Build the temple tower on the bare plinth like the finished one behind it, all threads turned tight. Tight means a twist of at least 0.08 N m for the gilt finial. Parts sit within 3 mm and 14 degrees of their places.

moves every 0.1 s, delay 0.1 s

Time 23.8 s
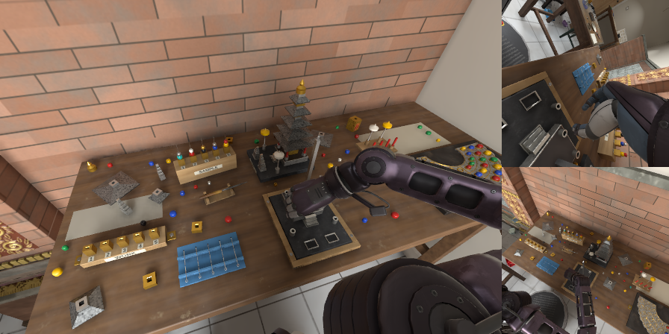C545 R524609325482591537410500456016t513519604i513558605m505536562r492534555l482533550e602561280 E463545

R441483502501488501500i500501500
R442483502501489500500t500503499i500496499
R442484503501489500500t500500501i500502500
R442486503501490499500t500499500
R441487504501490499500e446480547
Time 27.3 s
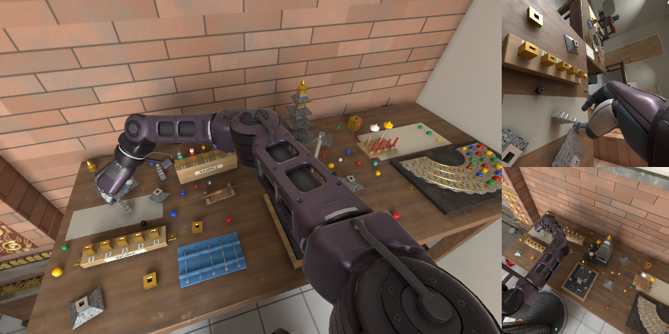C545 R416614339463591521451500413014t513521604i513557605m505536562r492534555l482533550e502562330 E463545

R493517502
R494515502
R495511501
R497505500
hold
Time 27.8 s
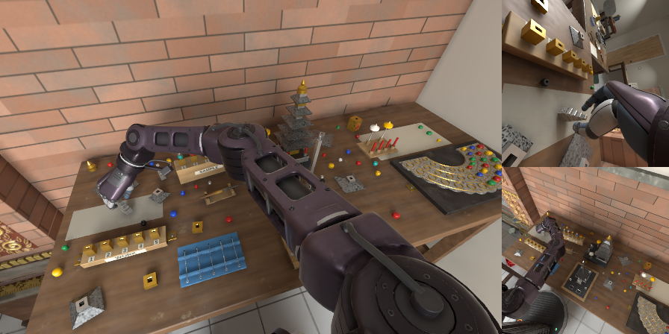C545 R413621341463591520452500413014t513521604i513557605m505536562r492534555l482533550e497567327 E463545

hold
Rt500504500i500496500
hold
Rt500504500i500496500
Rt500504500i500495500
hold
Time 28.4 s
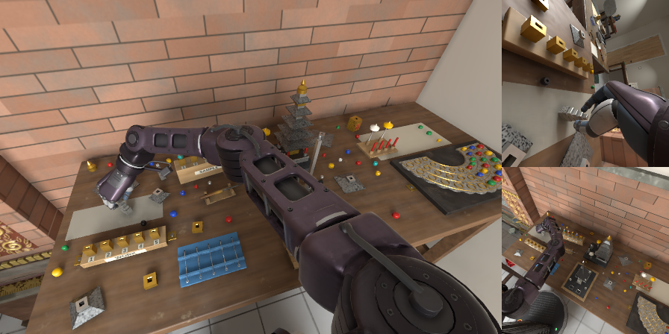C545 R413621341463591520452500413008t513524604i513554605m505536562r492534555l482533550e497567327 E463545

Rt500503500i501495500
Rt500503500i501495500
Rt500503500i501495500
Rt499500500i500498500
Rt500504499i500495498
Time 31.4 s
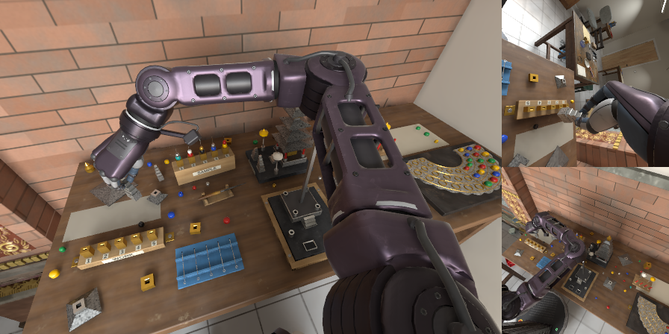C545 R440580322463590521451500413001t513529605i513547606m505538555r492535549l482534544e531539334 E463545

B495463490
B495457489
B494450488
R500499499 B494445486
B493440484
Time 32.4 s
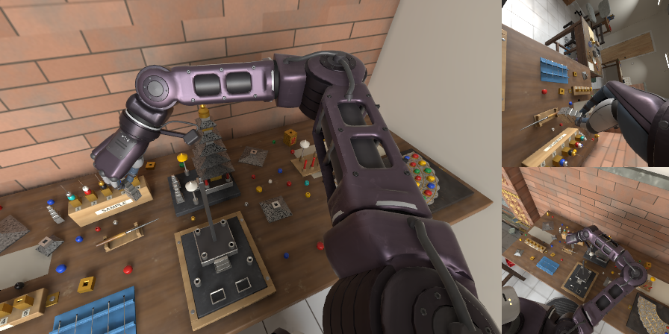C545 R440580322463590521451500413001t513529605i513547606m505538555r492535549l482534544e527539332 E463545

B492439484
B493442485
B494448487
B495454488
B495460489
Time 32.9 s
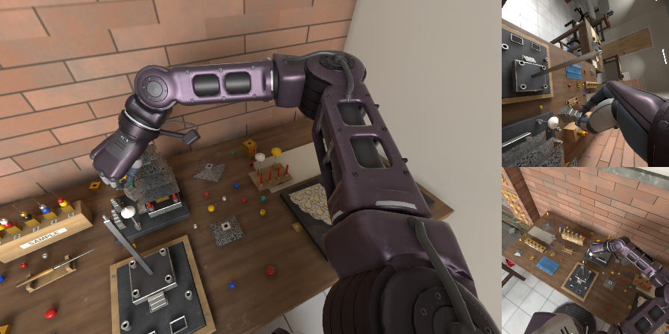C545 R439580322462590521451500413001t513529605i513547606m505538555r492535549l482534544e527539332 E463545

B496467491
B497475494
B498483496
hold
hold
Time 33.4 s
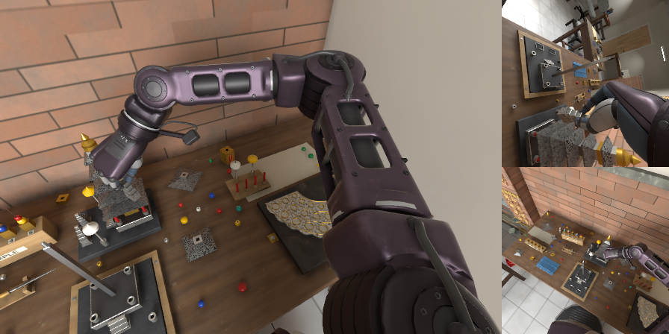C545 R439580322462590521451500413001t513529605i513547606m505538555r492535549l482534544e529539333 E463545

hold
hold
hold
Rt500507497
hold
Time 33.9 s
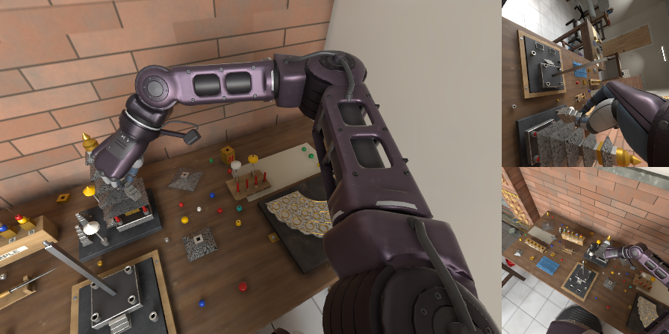C545 R440580322463590521451500413001t513529605i513547606m505538555r492535549l482534544e531539334 E463545

hold
hold
hold
E501500
E514504
E541510
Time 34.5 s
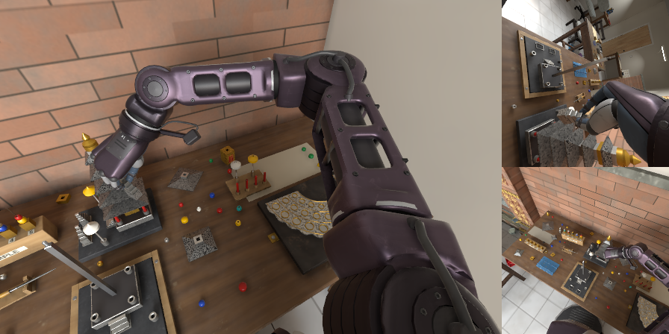C545 R440580322463590521451500413001t512529604i513547606m505538555r492535549l482534544e531539334 E463545

E576519
E607527
E625531
E625531
E606527
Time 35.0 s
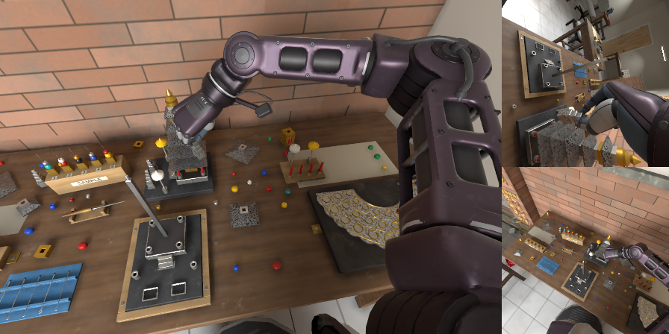C551 R485578341475590535418500443001t512529604i513547606m505538555r492535549l482534544e573537312 E488551

E572518
hold
hold
hold
hold
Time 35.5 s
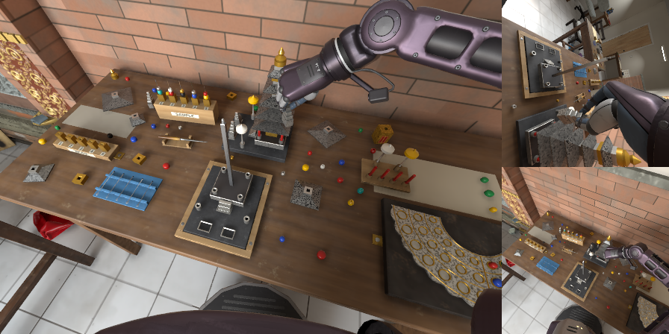C556 R520577341487590541404500470001t512529604i513547606m505538555r492535549l482534544e594535287 E506556

hold
hold
R497501497500497500500
R495503493500494500500
R489508485500489500500
R483513476500484499500
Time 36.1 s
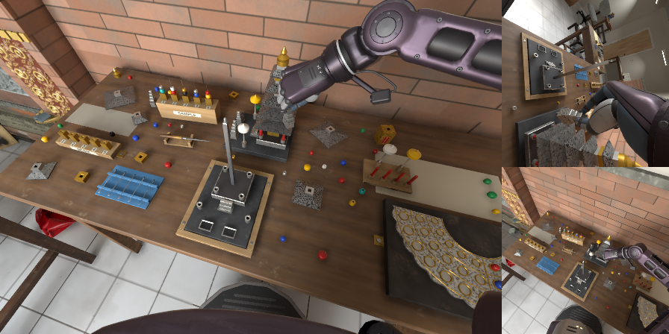C556 R519578339485590540406500466001t512529604i513547606m505538555r492535549l482534544e594536287 E507556

R477518467500481499500
R474520464500480500500e493509508
R473521462500480500500
R473522461499480500500
R473522461499480500500
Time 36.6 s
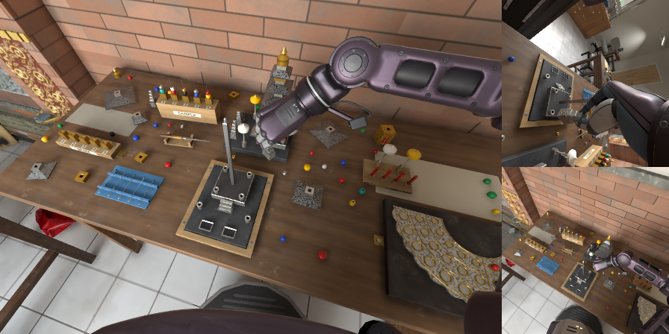C556 R507587323474590534422501438001t512529604i513547606m505538555r492535549l482534544e592541290 E507556

R473522460499480500500
R473522460500480500500e480510515
R474522461500480500500
R475522463499480500500
R476523464499480500500
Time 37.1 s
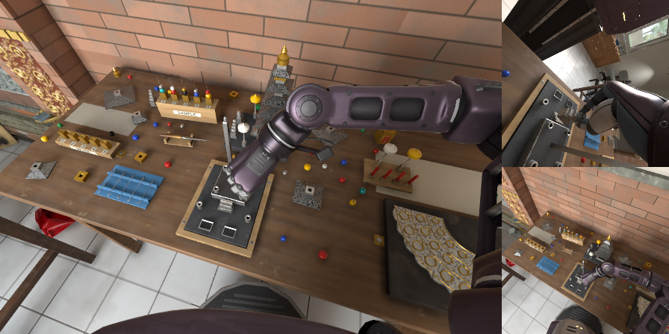C556 R493599302463591521451500413001t512529604i513547606m505538555r492535549l482534544e581548299 E507556

R480524470500481500500
R485523477500484500500e479516510
R492521488500490500500t502507498e485512506
R497518495
R499512499
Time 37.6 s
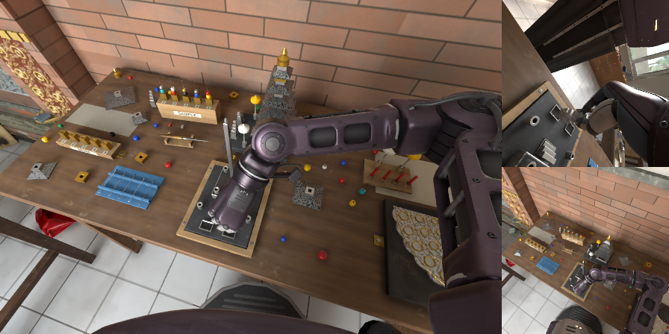C556 R487610292460591512471500404001t513529604i513547606m505538555r492535549l482534544e573555303 E507556

hold
hold
hold
hold
R499500499499499499500
R499500499498498499500
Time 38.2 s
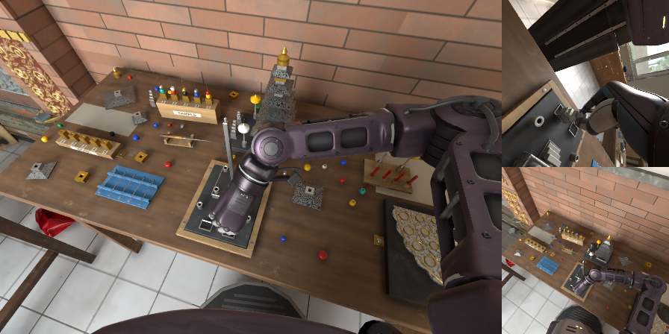C556 R487612292460591512471500404001t513529604i513547606m505538555r492535549l482534544e572557303 E507556

R499501499496497499500
R499501499496497499500
R499501499496498498500
R499500499497498498500
R499500499498499499500
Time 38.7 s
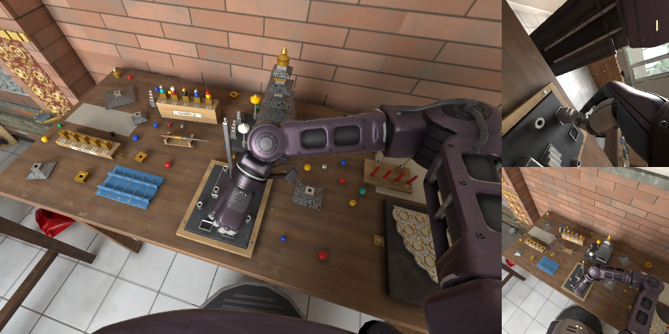C556 R487612291461592505475494403001t513529604i513547606m505538555r492535549l482534544e571558303 E507556

hold
hold
hold
R499502500
R499504500t500507498i501492497
R499505499
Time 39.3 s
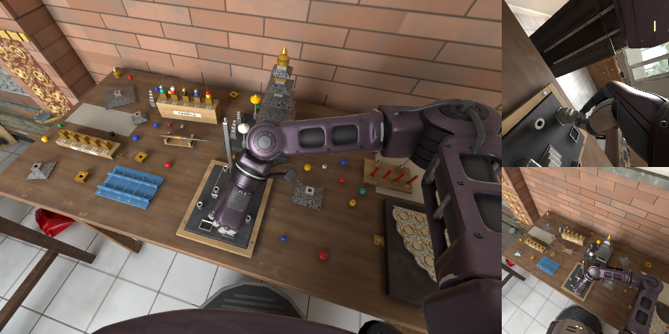C556 R487613291462592503476493403001t513529604i513547606m505538555r492535549l482534544e570559304 E507556

R499505499
hold
hold
hold
hold
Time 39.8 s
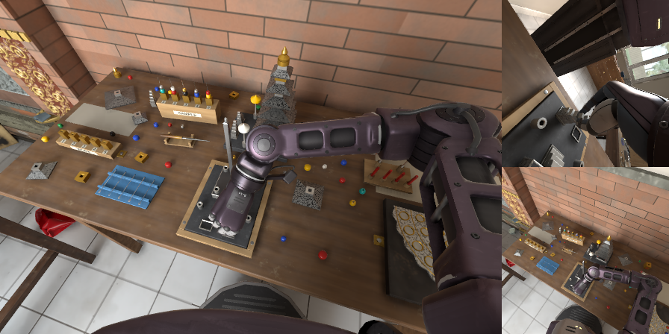C556 R487614291461592503476493403001t511529604i513547605m505538555r492535549l482534544e570560304 E507556

hold
R500500499t503507498
R500497499
R500495499
R500494500
hold
R499498499
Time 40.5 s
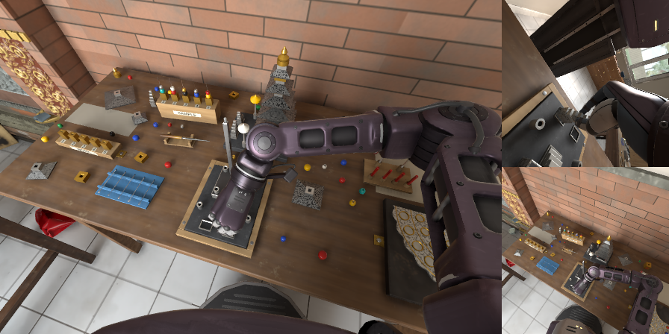C556 R487612291462592503476493403001t513529604i513547605m505538555r492535549l482534544e570559304 E507556

hold
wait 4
R498500500
hold
hold
hold
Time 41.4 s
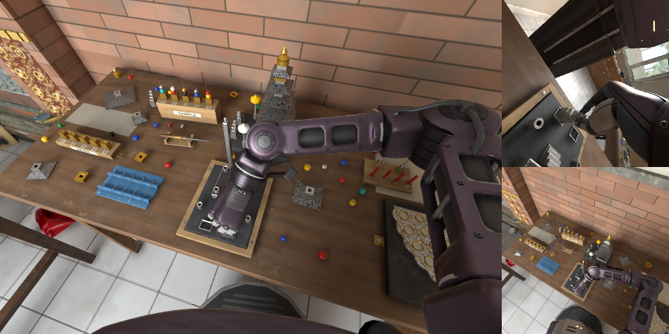C556 R487612291462592503476493403001t513529604i513547605m505538555r492535549l482534544e570559304 E507556

R499501499502499499500
R499503499503499499500
R498506499
R499507499501500499500
R499505499e498499501
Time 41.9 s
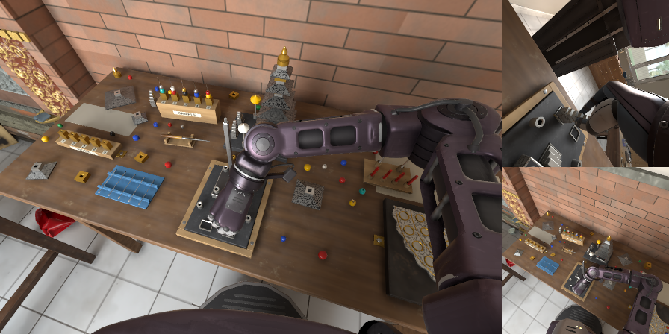C556 R487613291462593505477496403001t513529604i513547605m505538555r492535549l482534544e569559304 E507556

Re499496501
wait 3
Rt500503499i500496499
Rt501500500i500499500
Rt500498500i500502500
Rt500496500i499504500
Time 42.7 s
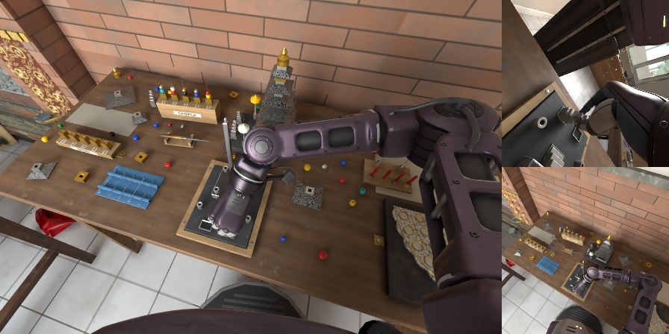C556 R487615291463593506477496403003t513527604i513548606m505538555r492535549l482534544e569558304 E507556

R499501500t500492500i499510499m500500502r500500502l500500501
Ri499510499m500501503l500500502
Rt500497500i500507500m500499505r500497503l500499503
Ri500502500m500499504r500498503
R500496499m500500502r500499503
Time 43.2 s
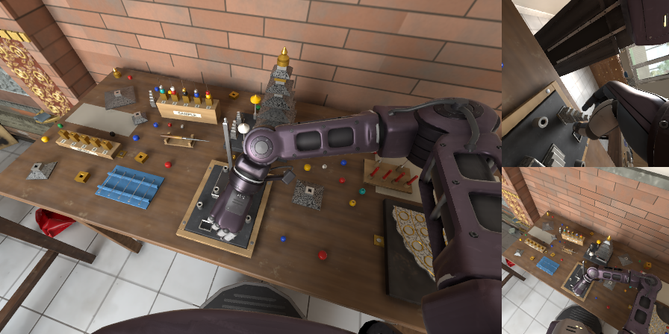C556 R487615291463593505477496403015t513520604i513558605m505537559r492534551l482534546e569559304 E507556

R503489498i500499500m500500502r500500502l500500501
R508482499500502500500t500490500i500510500r500500502l500500501
R512478500499506499500l500500501
R516478503497511498500i500508500m500500501l500500501
R521481508496515496500m500500501r500501501l501499502
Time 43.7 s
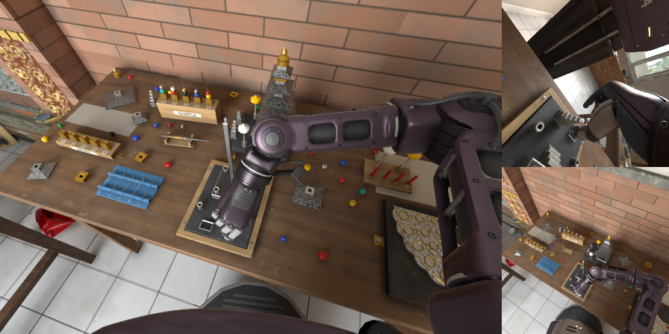C556 R491607292464593507469495405027t513512604i513567605m505537561r492533554l482533548e575554302 E507556

R525486512495518496500e528485485
R528490515495519496500l500500501
R530492516496519496500
R531493517496520495500
R532494518496520496500
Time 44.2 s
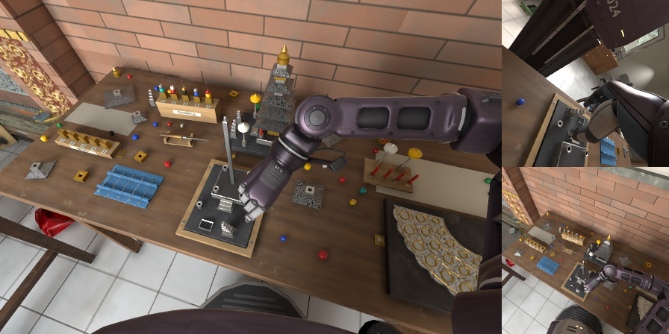C556 R504601298472596509443492418029t513511604i513567605m505537562r492534555l482533550e587548295 E507556

R532495518495519496500
R533494518495519496500e523493477
R533494519495519496500e519492479
R533495519496519497500e520494477
R534495518496519497500e517495478
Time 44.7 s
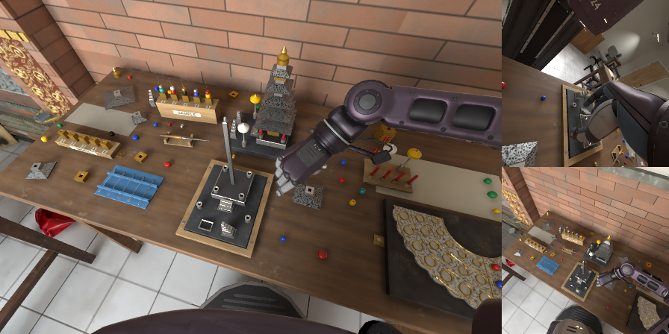C556 R521599307482598509419490442029t513511604i513567605m505537562r492534555l482533550e599546284 E507556

R535495518496520497500
R535495519495520497500
R534494519495519497500
R534494518495519497500
R534495518496519498500
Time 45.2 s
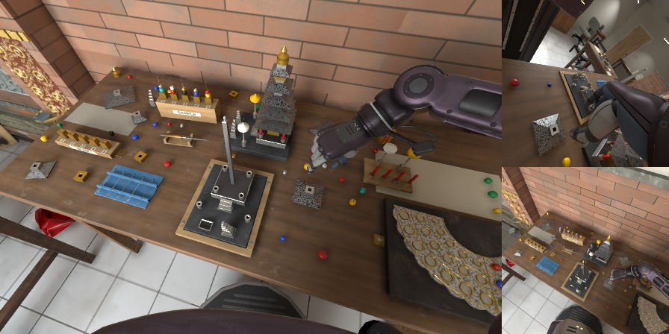C556 R539596317488599506404490473029t513511604i513567605m505537562r492534555l482533550e606544273 E507556

R535495517495520498500
R535495517495520498500e506497489
R534495518495520498500e505496490
R533496517496519499500e504496491
R534496517496519499500
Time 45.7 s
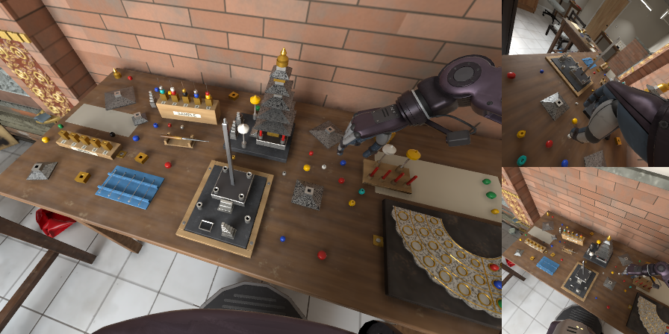C556 R557594326492600500401492508029t513511604i513567605m505537562r492534555l482533550e609544267 E507556

R535495517496519499500
R534496516495520499500
R532496516495520499500
R532496516495520499500
R530498515496519500500
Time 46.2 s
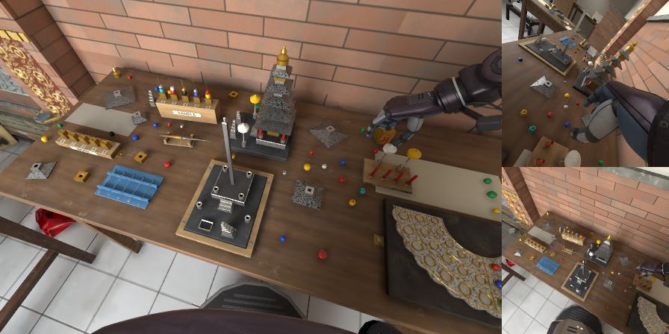C556 R574592334492600495409495541029t513511604i513567605m505537562r492534555l482533550e611543264 E507556

R529500513496519500500
R525504511495519500500e500499499
R520508509495519500500e500499500
R512512506496515500500
R505514501497509500500
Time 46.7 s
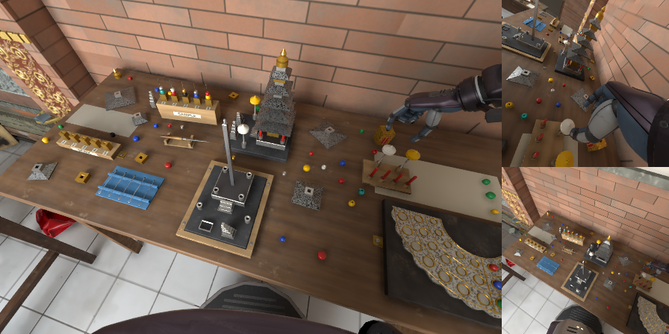C556 R587595340488599489427499568029t513511604i513567605m505537562r492534555l482533550e610544265 E507556

R500511499499504500500
hold
hold
hold
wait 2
R499505499
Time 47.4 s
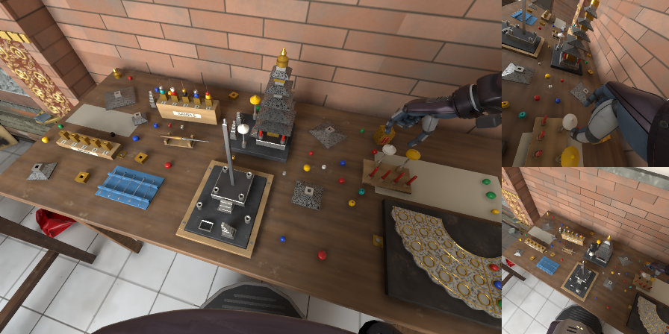C556 R588599340488599489431500572029t513511604i513567605m505537562r492534555l482533550e611545264 E507556

R498512498
R497518497
R496519497500501500500
R497517497
R497512498
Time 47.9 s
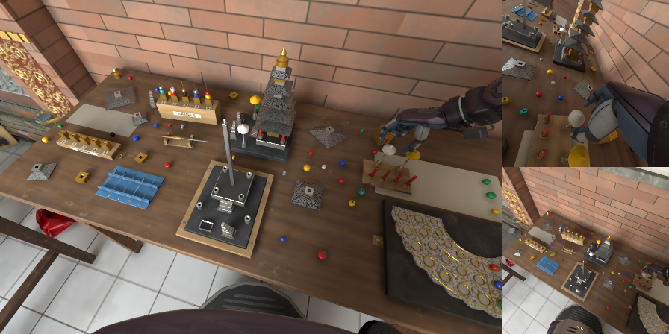C556 R587607339487598488432500573029t513511604i513567605m505537562r492534555l482533550e611548264 E507556

hold
R498501499
hold
Rt500505500i500495500
hold
Rt500505500i500495500
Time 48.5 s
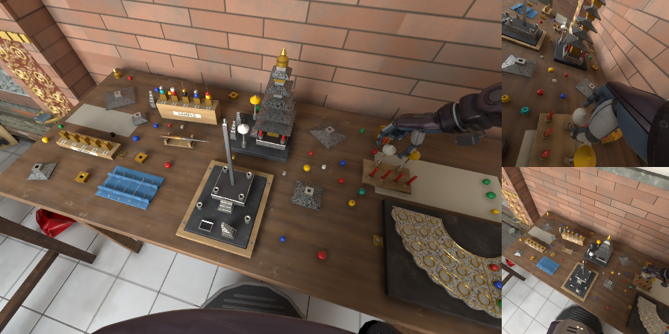C556 R587608339487599488432500573028t513512604i513567605m505537562r492534555l482533550e611549264 E507556

Rt500504500i500495500
Rt500503500i500496500
Rt500503500i500496500
Rt500503500i500496500
Rt500504500i500495500
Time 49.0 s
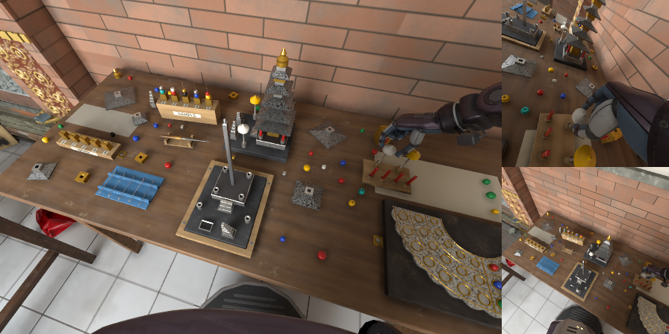C556 R587608339487599488432500573017t513518604i513559605m506537562r492534555l482533550e611549264 E507556

Rt500501500i500498500
Rt500506499i501494498m500500499r500500499l501500499
R499496500t500507499i501493498m500500497r500500497l501500498
R499489500t501509498i501492498
R499481499m500500497l500500498e500490499
R499476499m500500497r500500498l500500498
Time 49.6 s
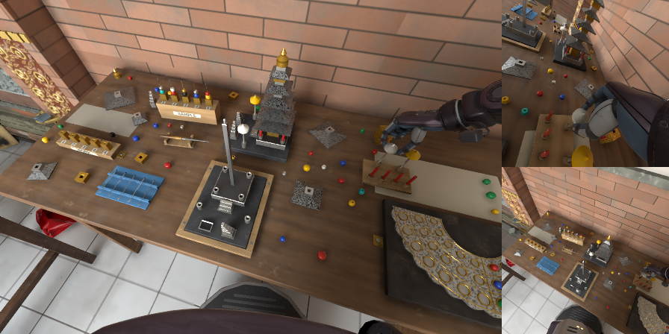C556 R587606339487599488432500573016t513519604i513557605m506537559r492534553l482533548e611548264 E507556

R495475497500498500500r500500498
R488477495500494499500t500507499m500500497r500500498l500500498
R476482491500491499500
R463487486500488500500m500500498r499500498l500501498
R453491481499487500500
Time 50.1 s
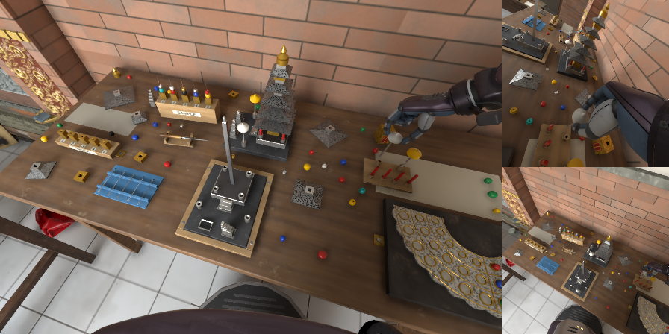C556 R581594336489599488426500567016t513519604i513557605m506537555r492534550l482533545e611542263 E507556

R449495478499486500500e499493501
R446496477499486500500r500501499
R445497478499486501500
R446498478499486501500
R446499477500487501500
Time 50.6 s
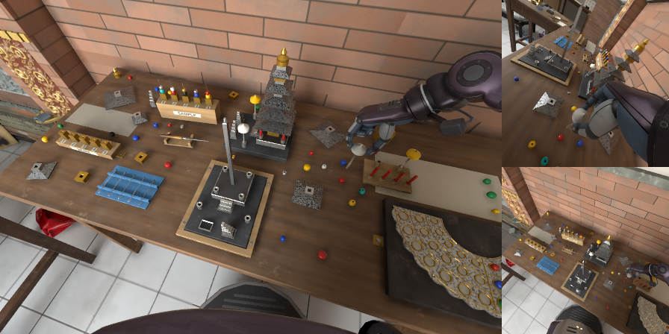C556 R553592325493598484411501545016t513519604i513557605m506537555r492535549l482534544e609540266 E507556

R447499477500487501500e490494517
R446498476500487501500e487490520
R446498476499487501500
R446499476499487501500
R447499475500487501500
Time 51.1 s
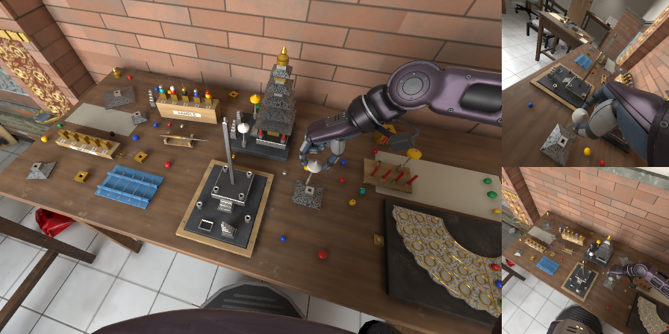C556 R529592314496598482403500526016t513519604i513557605m506537555r492535549l482534544e604536274 E507556

R448500475500487500500e473491530
R449501475500486500500e469490531
R449503476500486501500e465493532
R457507479501488501500
R469512484501490501500
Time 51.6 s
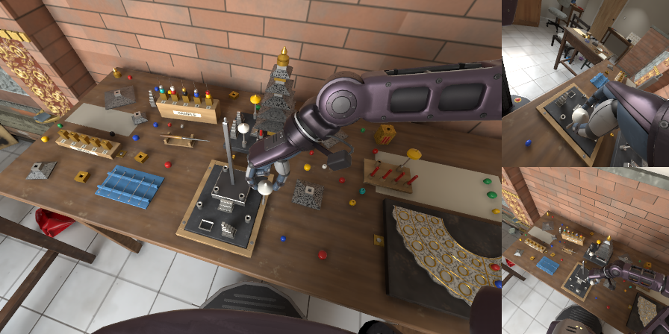C556 R505593302500598482400500503016t513519604i513557605m506537555r492535549l482534544e590533290 E507556

R482516490501493500500
R492518496500496500500
R498514499
hold
R499502500
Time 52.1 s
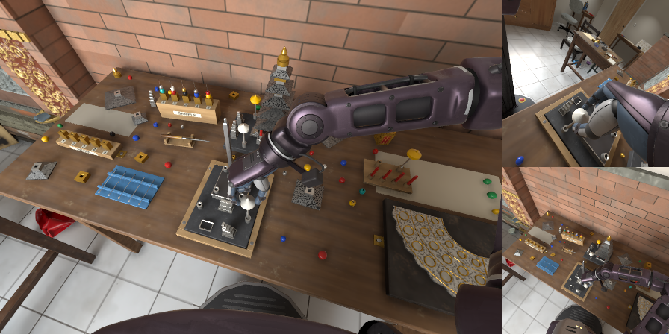C556 R498600299501598482400500494016t513519604i513557605m506537555r492535549l482534544e582536297 E507556

hold
hold
hold
R499501498501500499500
R498502498501500498500
hold
